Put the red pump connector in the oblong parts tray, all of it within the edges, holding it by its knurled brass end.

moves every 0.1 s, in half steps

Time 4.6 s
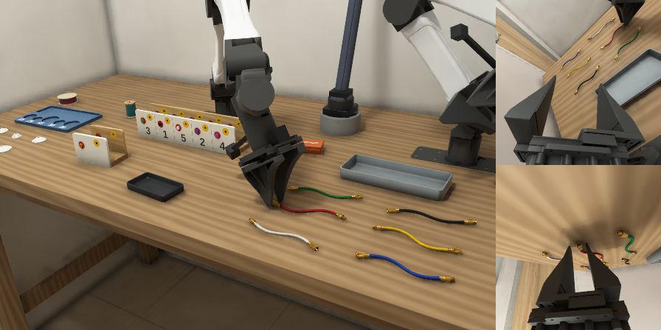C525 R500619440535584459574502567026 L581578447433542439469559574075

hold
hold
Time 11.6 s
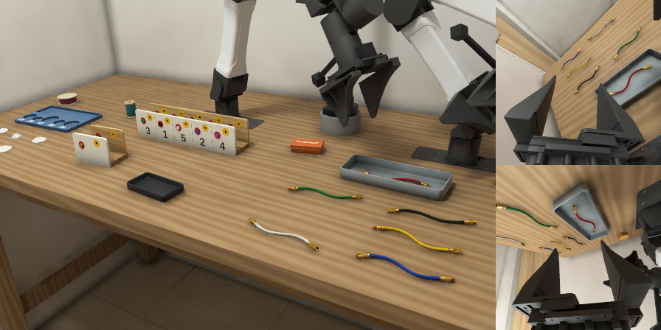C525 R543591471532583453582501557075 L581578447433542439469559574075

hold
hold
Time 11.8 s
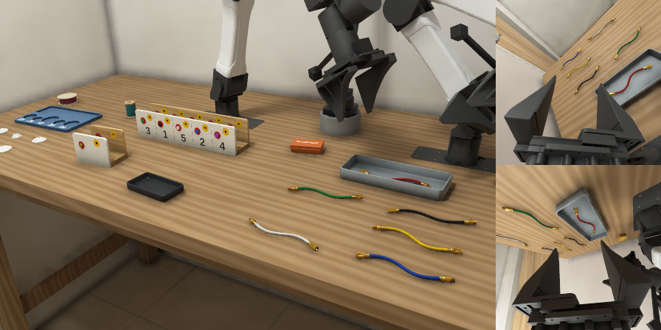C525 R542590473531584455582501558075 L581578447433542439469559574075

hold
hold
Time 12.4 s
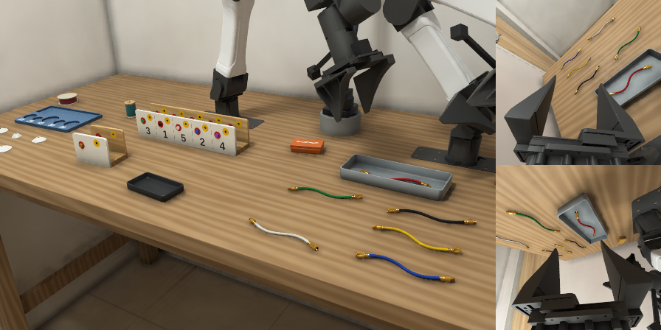C525 R541591474530585457582501558075 L581578447433542439469559574075

hold
hold
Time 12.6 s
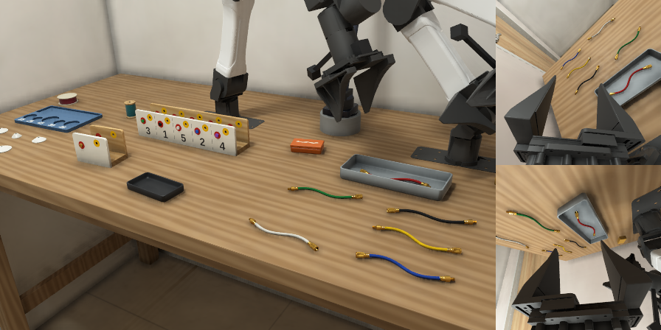C525 R541591474530585457582501558075 L581578447433542439469559574075

hold
hold
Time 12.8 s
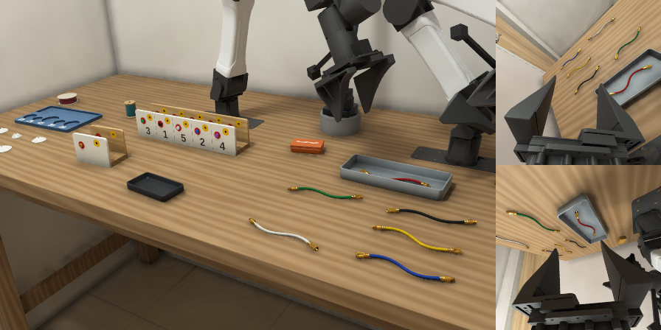C525 R541591474530585457582501558075 L581578447433542439469559574075

done
